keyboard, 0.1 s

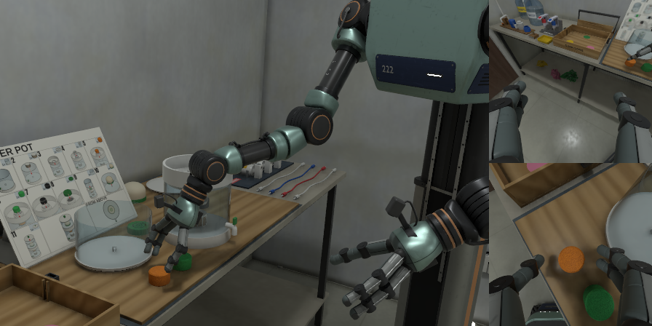R -166 523 1048, -42 87 -26, -54 -1 84, 79, tips 0 -49 145, 12 47 147, -12 47 147. L 176 365 686, -84 55 0, 2 2 100, 126, tips 0 75 145, 12 -74 147, -12 -74 147. Base. Camera 597, 1 27 96, 100 -5 0

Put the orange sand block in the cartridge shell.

R> f8 w1 x9
